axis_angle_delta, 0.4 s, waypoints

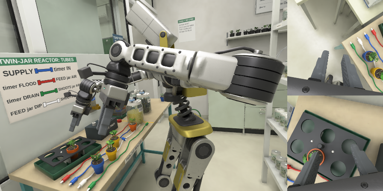R 542 36 142, 47 -2 -88, -4 -100 0, 59. L 348 371 246, 41 11 -91, 27 -96 0, 25. Base. Camera 268 777 408, -10 -97 -21, -99 13 -10

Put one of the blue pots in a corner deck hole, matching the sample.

right position: -2.4 -14.8 3.6; rotation: 0.00 0.02 -1.00 20.3
left position: 0.0 0.0 0.0
base: 0.0 0.0 0.0
